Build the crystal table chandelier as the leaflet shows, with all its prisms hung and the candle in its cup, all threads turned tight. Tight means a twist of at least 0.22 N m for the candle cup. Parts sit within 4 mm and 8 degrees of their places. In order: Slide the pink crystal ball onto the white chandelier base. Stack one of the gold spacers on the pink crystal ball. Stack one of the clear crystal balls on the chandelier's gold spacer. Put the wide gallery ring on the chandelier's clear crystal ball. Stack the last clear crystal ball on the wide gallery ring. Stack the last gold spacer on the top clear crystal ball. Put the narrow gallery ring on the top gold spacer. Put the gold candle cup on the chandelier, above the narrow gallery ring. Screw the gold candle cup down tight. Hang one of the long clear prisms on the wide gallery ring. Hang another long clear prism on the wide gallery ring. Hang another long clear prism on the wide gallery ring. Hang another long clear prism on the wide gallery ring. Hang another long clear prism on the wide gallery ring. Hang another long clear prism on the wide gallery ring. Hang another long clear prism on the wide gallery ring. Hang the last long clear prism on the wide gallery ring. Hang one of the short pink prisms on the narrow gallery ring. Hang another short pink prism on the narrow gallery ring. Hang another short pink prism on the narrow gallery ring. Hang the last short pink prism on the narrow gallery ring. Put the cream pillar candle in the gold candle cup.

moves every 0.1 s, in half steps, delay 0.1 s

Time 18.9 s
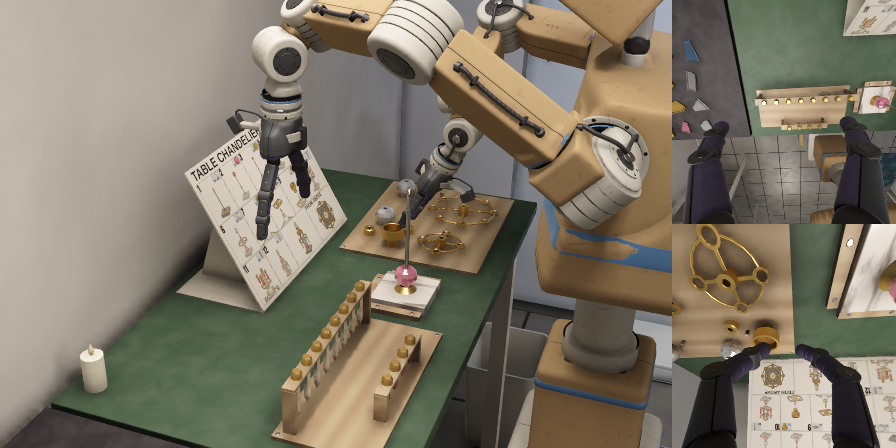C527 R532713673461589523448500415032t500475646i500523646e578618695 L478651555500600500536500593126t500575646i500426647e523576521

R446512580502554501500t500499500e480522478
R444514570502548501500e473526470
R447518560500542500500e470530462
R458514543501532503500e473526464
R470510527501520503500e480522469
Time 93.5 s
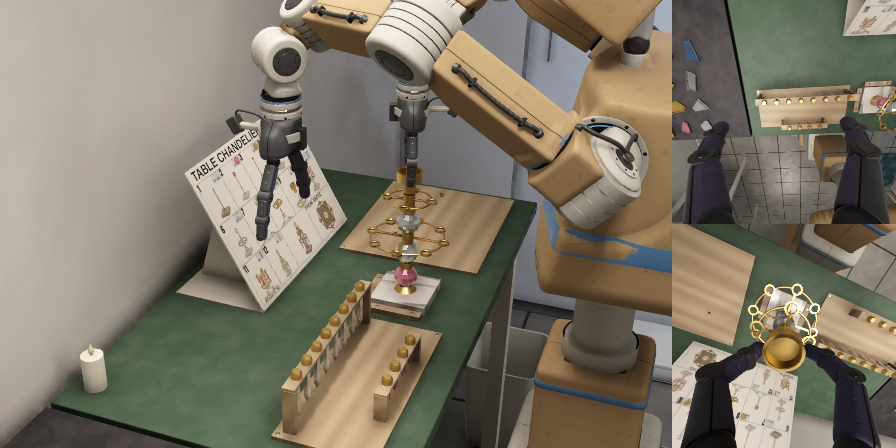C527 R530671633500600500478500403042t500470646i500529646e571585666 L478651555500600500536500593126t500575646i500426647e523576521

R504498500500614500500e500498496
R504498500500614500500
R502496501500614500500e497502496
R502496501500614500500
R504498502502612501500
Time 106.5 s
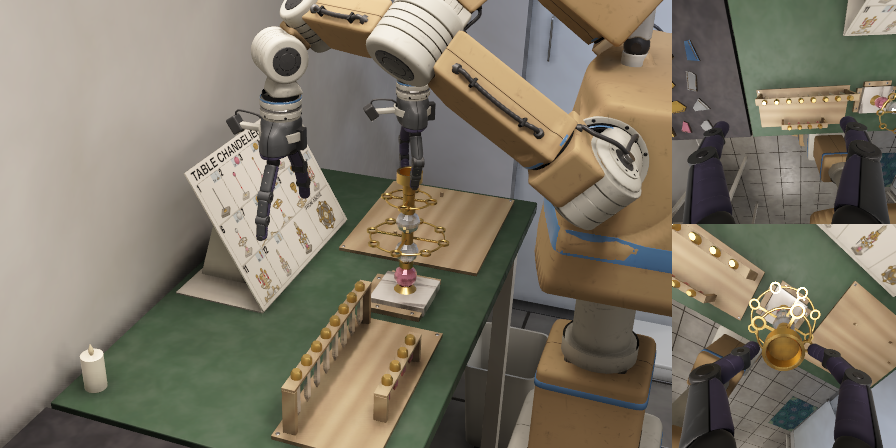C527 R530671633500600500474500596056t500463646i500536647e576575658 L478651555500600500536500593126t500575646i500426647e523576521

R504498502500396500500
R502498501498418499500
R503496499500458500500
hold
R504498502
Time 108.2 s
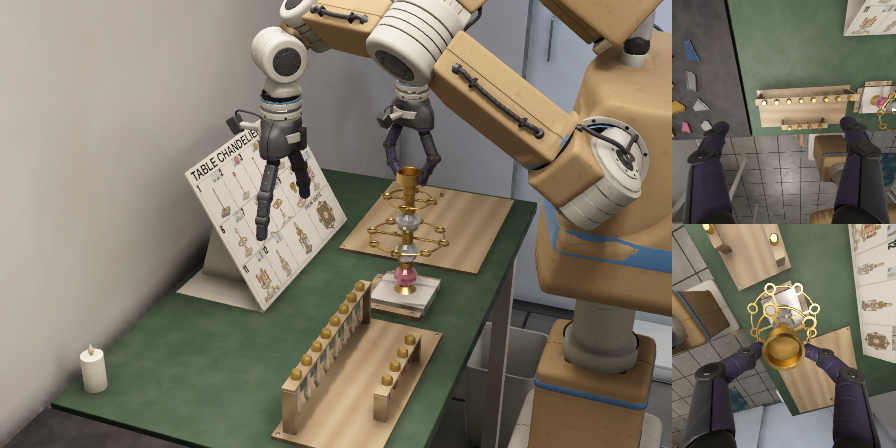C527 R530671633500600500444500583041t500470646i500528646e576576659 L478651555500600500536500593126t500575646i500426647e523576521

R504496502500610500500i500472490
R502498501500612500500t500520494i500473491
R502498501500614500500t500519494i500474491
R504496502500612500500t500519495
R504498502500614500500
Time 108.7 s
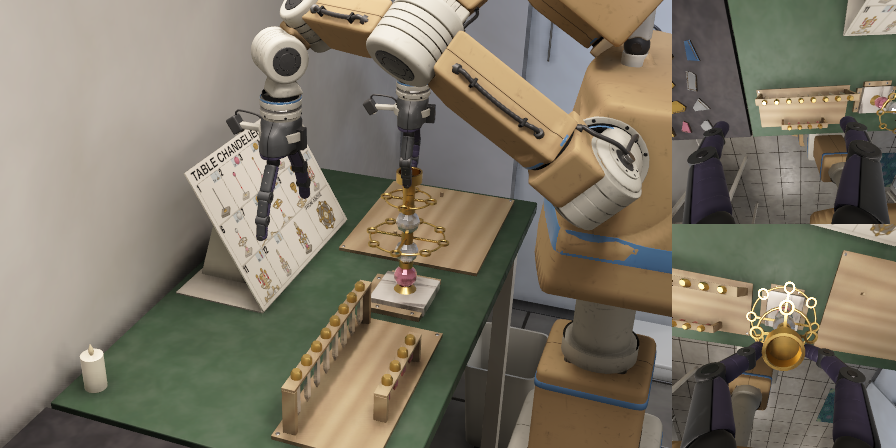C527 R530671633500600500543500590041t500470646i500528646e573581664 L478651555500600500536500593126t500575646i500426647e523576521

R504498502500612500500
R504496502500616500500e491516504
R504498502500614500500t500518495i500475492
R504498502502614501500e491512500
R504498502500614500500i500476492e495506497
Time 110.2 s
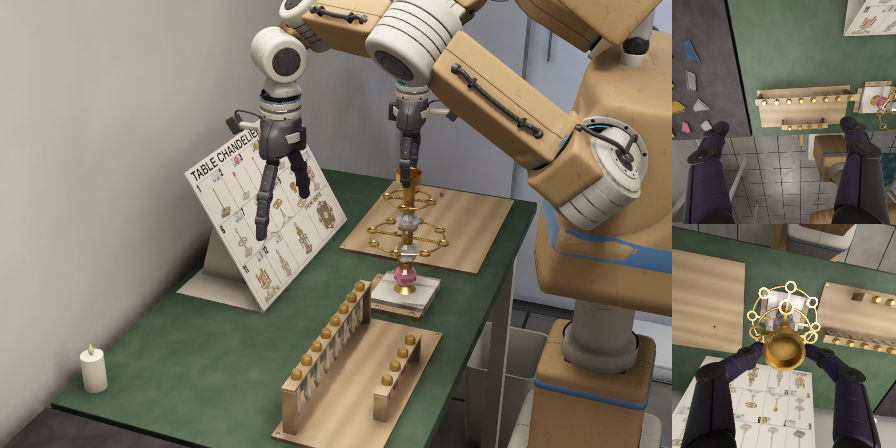C527 R529671633500600500458500409041t500470646i500528646e571585666 L478651555500600500536500593126t500575646i500426647e523576521

R505498503500614500500e498504499
R504498500500614500500e498504499
R504496500500614500500e498502499
R504498500500612500500
R504498502500588500500
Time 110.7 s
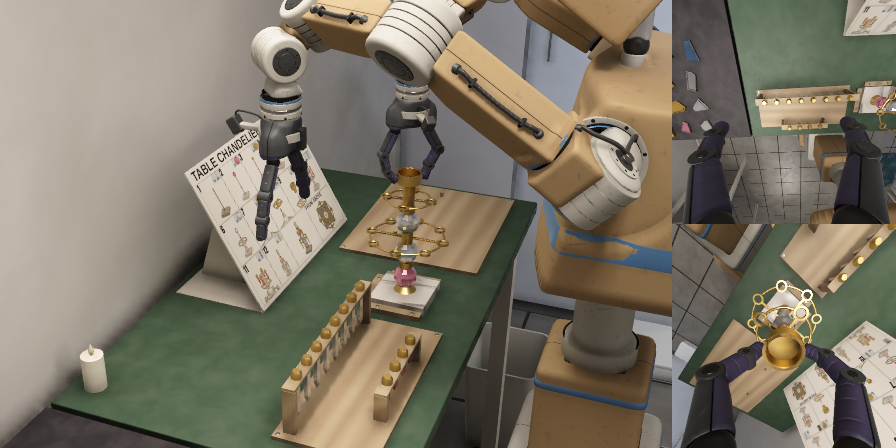C527 R529671633500600500402501480041t500471646i500528646e571586666 L478651555500600500536500593126t500575646i500426647e523576521

R504496502500542500500
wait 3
Rt500509498i500487497
Rt500501500i500499500
Rt500498500i500502500
R504498500t500496500i500504500
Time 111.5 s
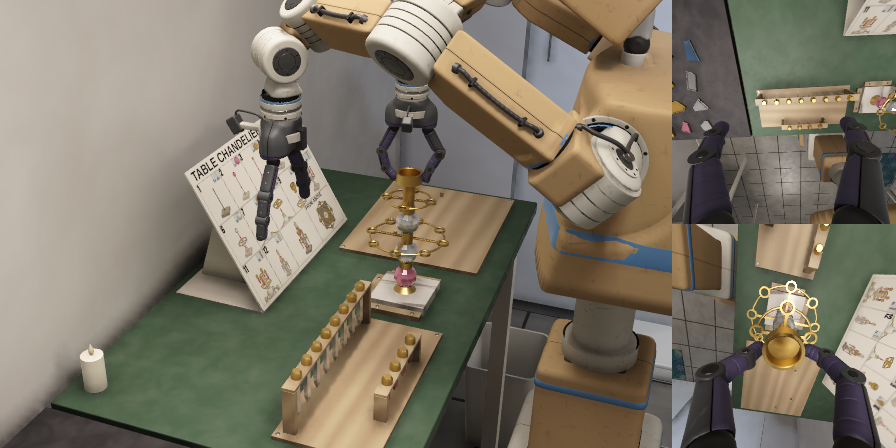C527 R530671633501600500402501520044t500469646i500530647e570587667 L478651555500600500536500593126t500575646i500426647e523576521

Rt500494500i500506500
hold
Rt500498500
hold
R504498500499476502500
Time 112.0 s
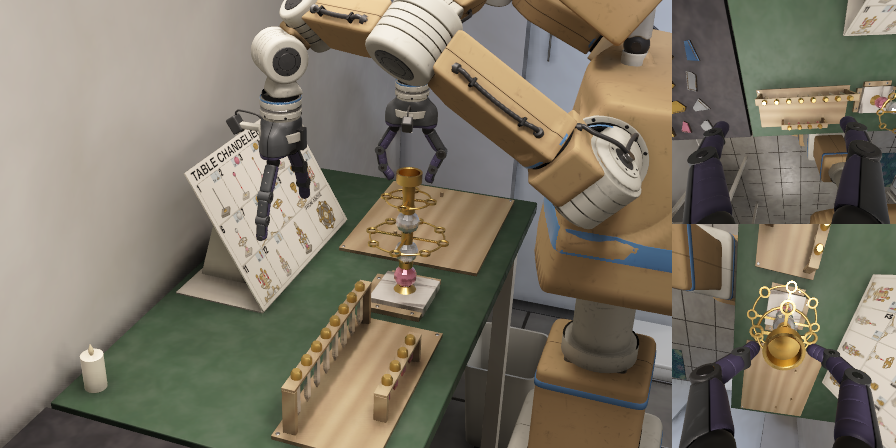C527 R530671633501600500402501520055t500463646i500536647e570587667 L478651555500600500536500593126t500575646i500426647e523576521

R504498500499434502500e506486492
R504498500500404500500
R504496500500394500500
R503496499500392500500
R502498501500392500500e506482485
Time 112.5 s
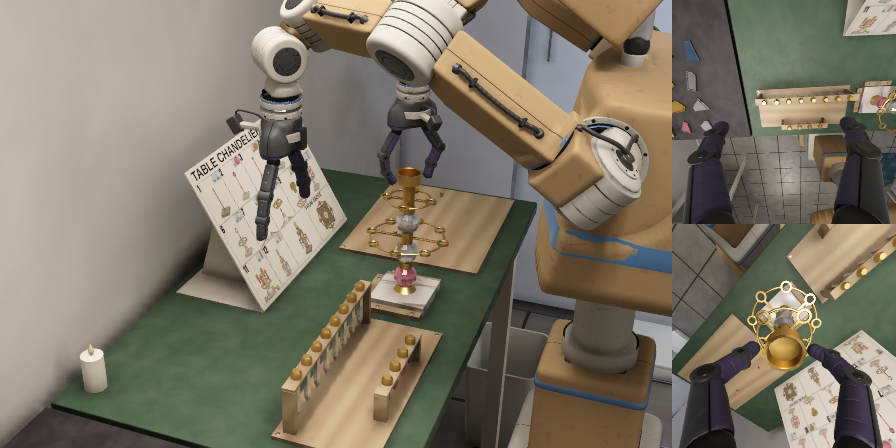C527 R530671633500600500413500451056t500463646i500536647e572584665 L478651555500600500536500593126t500575646i500426647e523576521

R504498502500390500500
R504498500500392500500
R504498500500390500500
R504496502500392500500e507482481
R504498500500392500500
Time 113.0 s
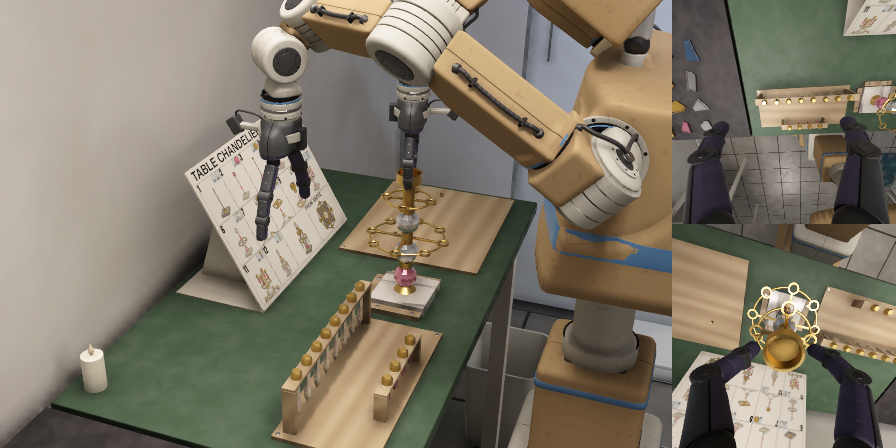C527 R530671633500600500505500400056t500463646i500536647e574578661 L478651555500600500536500593126t500575646i500426647e523576521

R504498500500392500500
R504498502500390500500
R504496502500392500500
R504496500500392500500e501498494
R504498500500390500500
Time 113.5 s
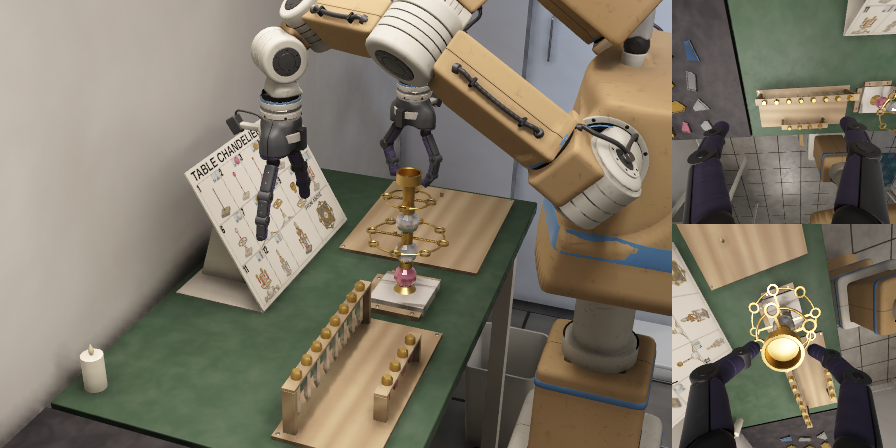C527 R530671633500600501581500442056t500463646i500536647e576575658 L478651555500600500536500593126t500575646i500426647e523576521

R504498502498390499500e496506503
R504498502500392500500
R504498502500392500500e496504500
R502498501500390500500e495506502
R502498501499392502500
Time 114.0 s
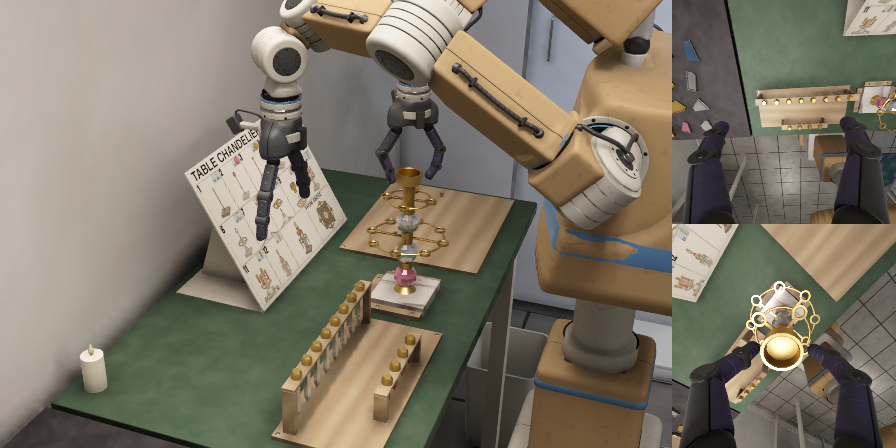C527 R530671633500600500588500548056t500463646i500536647e576575658 L478651555500600500536500593126t500575646i500426647e523576521

R504498502499392502500e498504499
R504496502500390500500e496506503
R502498501500394500500e494506499
R502498501500392500500e494506499
R504498502500390500500
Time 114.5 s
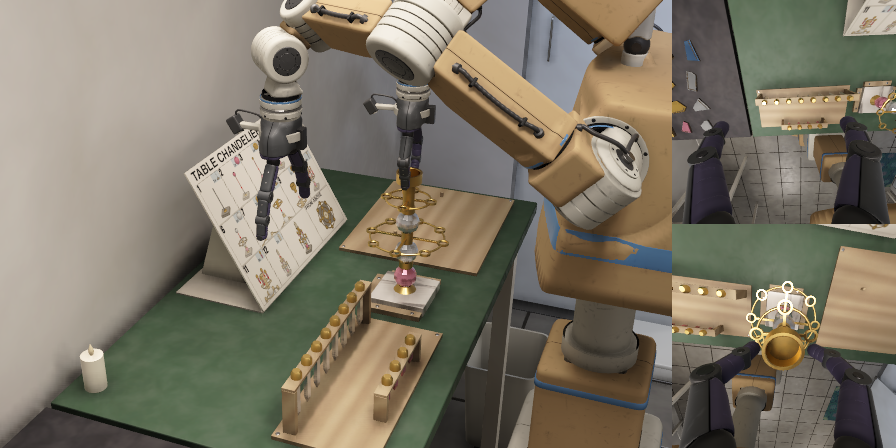C527 R530671633500600500517500598056t500463646i500536647e576575658 L478651555500600500536500593126t500575646i500426647e523576521

R504498500500392500500e496504498
R504498500500392500500
R502498501500416500500t500505500i500495500
R502498501500456500500
Rt500505500i500495500
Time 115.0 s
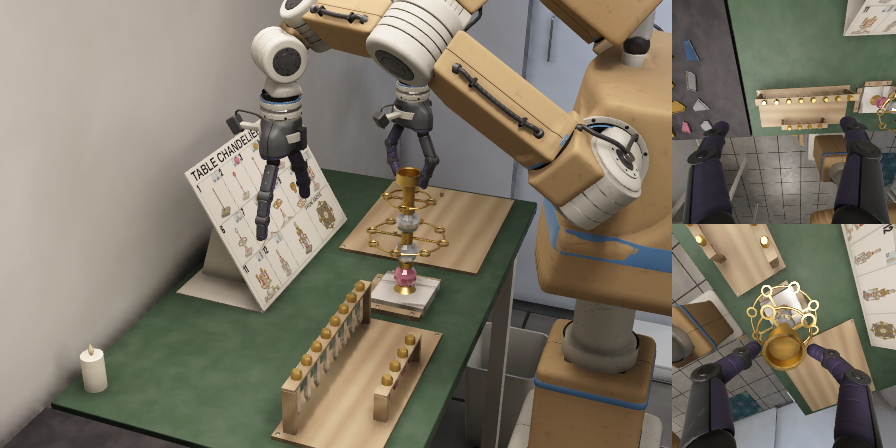C527 R530671633500600500435500576051t500466646i500534647e577574657 L478651555500600500536500593126t500575646i500426647e523576521

Rt500505500i500495500
Rt500504499i500494499
Rt500513497i500481495
Rt500522493i500469489
R504496502t500524492i500466487
R504496502500524500500t500524492
R504496502500566500500t500522493i500469489
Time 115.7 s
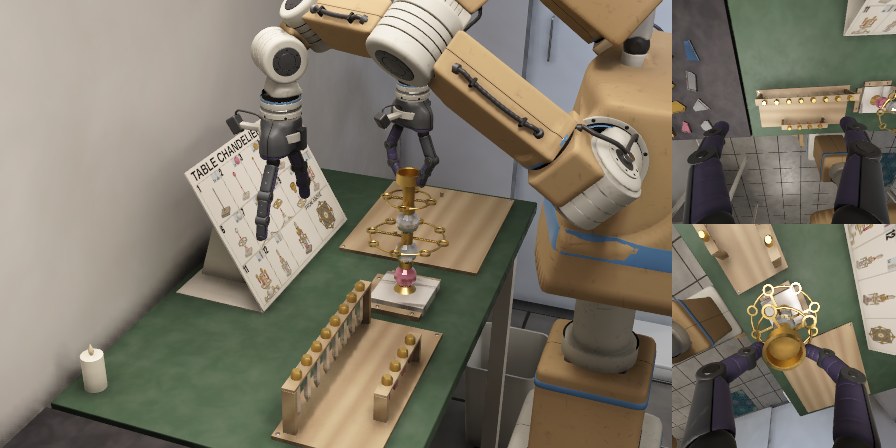C527 R530671633501600500439500579041t500471646i500529646e577574657 L478651555500600500536500593126t500575646i500426647e523576521

R504496502500596500500t500521494i500471490
R504496502499602502500t500519494i500472491
R504496502501604503500i500474491
R504496502500604500500t500518495i500474492
R504496502500606500500i500475492
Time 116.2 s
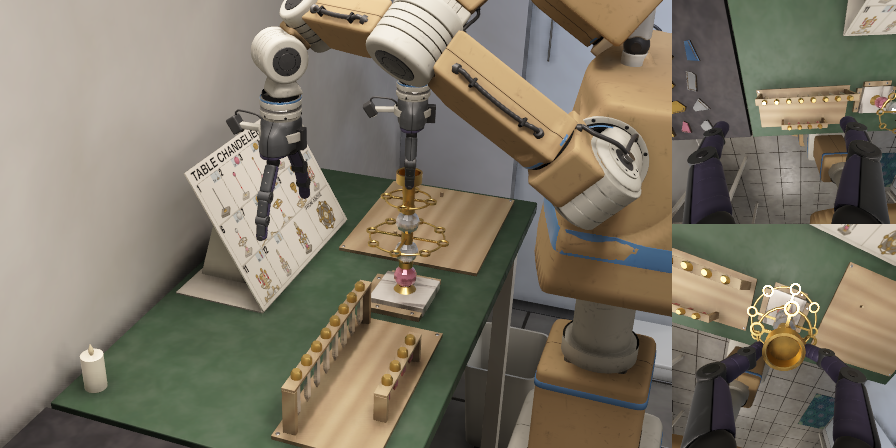C527 R530671633500600500527500596042t500471646i500529646e574579662 L478651555500600500536500593126t500575646i500426647e523576521

R504496500500606500500
R504498500500606500500t500517495i500476492
R504498502500608500500
R505496503500606500500e492514503
R505496503500604500500
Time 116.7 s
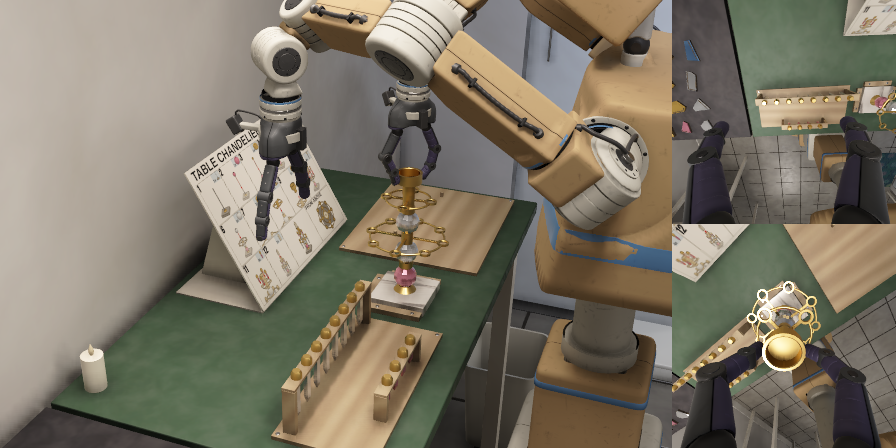C527 R530671633500600500592500540042t500470646i500529646e572583665 L478651555500600500536500593126t500575646i500426647e523576521

R504498500500606500500
R504498500500606500500e492510498
R506496501500606500500
R506496501500606500500e498500495
R504498502500604500500
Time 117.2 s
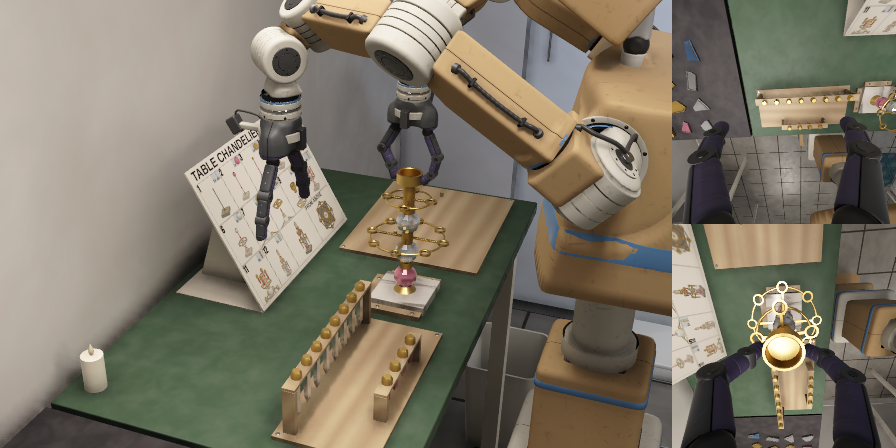C527 R530671633500600500579500438042t500470646i500529646e571585666 L478651555500600500536500593126t500575646i500426647e523576521

R504498500500604500500e497500492
R504496500500606500500
R506496501500606500500e498500495
R504498502498606499500e499500497
R504498502500604500500e498498495
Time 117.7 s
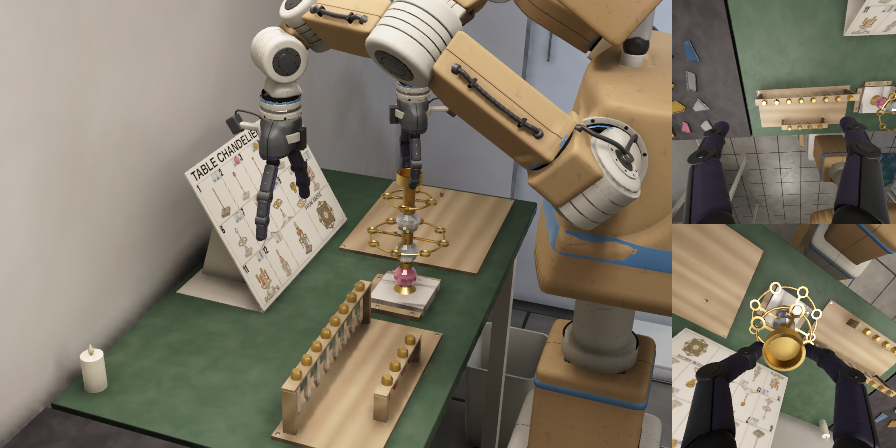C527 R530671633500600500493500400042t500470646i500529646e571585666 L478651555500600500536500593126t500575646i500426647e523576521

R504496500500604500500
R506496501500604500500e498502499
R504496500500584500500
R504496500500542500500
hold
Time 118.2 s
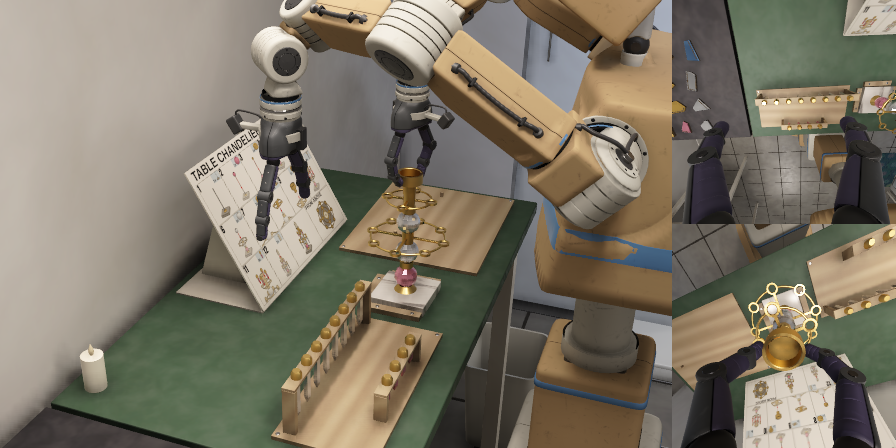C527 R530671633501600501428501431042t500470646i500529646e571586666 L478651555500600500536500593126t500575646i500426647e523576521

R503496499500502500500
hold
hold
R504496500499542502500e500500500
R504496500499584502500e501498498
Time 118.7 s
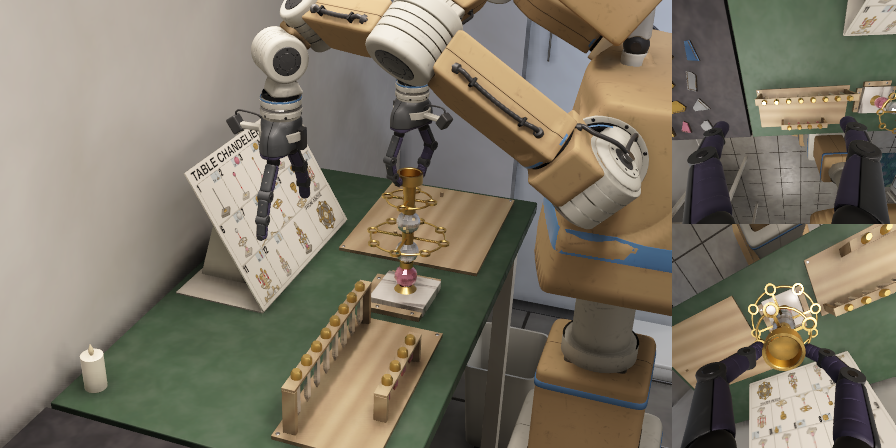C527 R530671633500600500419500441042t500470646i500529646e571586666 L478651555500600500536500593126t500575646i500426647e523576521

R503496499500600500500
R503496499500594500500
R503496499500560500500
hold
Ri500478493
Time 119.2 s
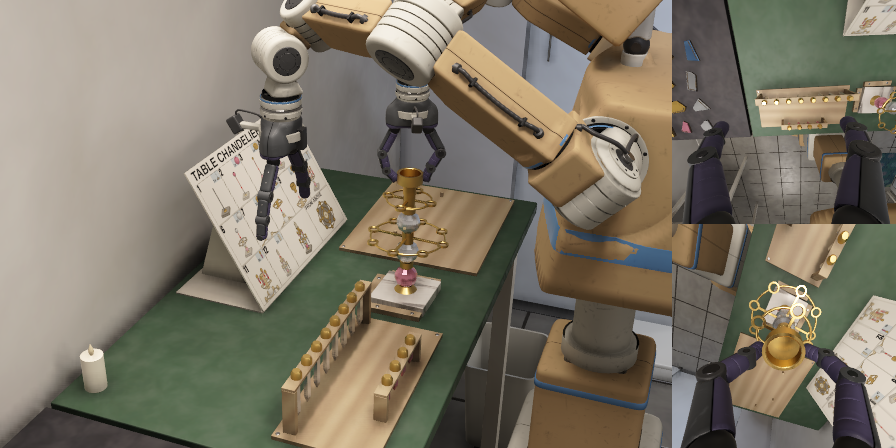C527 R530671633501600500400501500041t500470646i500528646e570588667 L478651555500600500536500593126t500575646i500426647e523576521

hold
Rt500513497i500483496 L504500500500498500500t500495500i500506500
Rt500504499i500494499 L505506498500492500500t500488500i500512500
R503494499t500499500i500501500e502494496 L508514497500482500500t500488500i500512500
R503482499t500497500i500503500e509480491 L513526497500468500500t500490500i500511500
R504466502t500495500i500505500e515468488 L515536497500456500500t500493500i500511500
